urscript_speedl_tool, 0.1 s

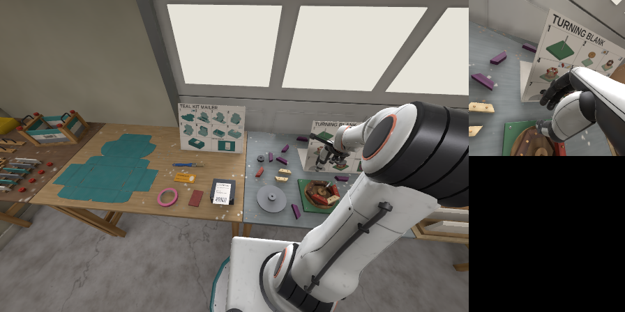R 441 655 503, -9 99 -11, 58 14 80, 33, tips 21 39 176, 34 93 178, 9 94 178, -14 57 94, -30 56 85. Base. Camera 799, 0 76 65, 100 0 0

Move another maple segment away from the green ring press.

speedl(in_tool([0.189, -0.036, -0.009, -0.21, 0.11, -0.60]), a=5)
rq_move(193)
set_thumb([0.000, 0.000, 0.000])
set_index([0.000, 0.000, 0.000])
set_middle([0.000, 0.000, 0.000])
set_ring([0.000, 0.000, 0.000])
set_little([0.000, 0.000, 0.000])
set_base([0.000, 0.000, 0.00])
